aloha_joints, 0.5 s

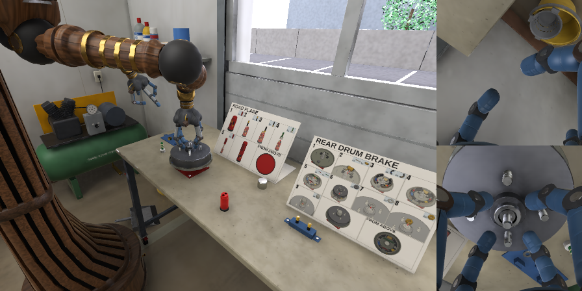R joints 65 87 -113 121 74 -72 -35, 544 -316 146, 0 -1 -100, -7 100 -1, 62, tips 0 -40 179, 40 0 178, 0 41 179, -40 0 178. L joints 55 86 -108 130 50 -74 79, 623 198 224, 43 -1 -90, -90 7 -43, 45, tips 0 32 163, 146 0 158, 0 -33 163, -146 0 157. Torso joints 452. Base. Camera -38 -1125 653, 61 64 -47, 72 -69 0
[0.964, 1.507, -1.876, 2.273, 0.870, -1.291, 1.372, 0.23, 0.000, 0.032, 0.163, 0.146, 0.000, 0.158, 0.000, -0.033, 0.163, -0.146, 0.000, 0.157, 1.133, 1.515, -1.975, 2.110, 1.295, -1.257, -0.606, 0.32, 0.000, -0.040, 0.179, 0.040, 0.000, 0.178, 0.000, 0.041, 0.179, -0.040, 0.000, 0.178, 0.452, 0.000, 0.000, 0.000]

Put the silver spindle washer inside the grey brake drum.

[0.713, 1.464, -1.905, 2.196, 0.766, -1.219, 1.255, 0.19, 0.000, 0.030, 0.163, 0.146, 0.000, 0.158, 0.000, -0.028, 0.163, -0.145, 0.000, 0.158, 1.317, 1.609, -1.952, 2.279, 1.006, -1.201, -0.534, 0.31, 0.000, -0.040, 0.178, 0.040, 0.000, 0.178, 0.000, 0.041, 0.179, -0.040, 0.000, 0.179, 0.451, 0.000, 0.000, 0.000]
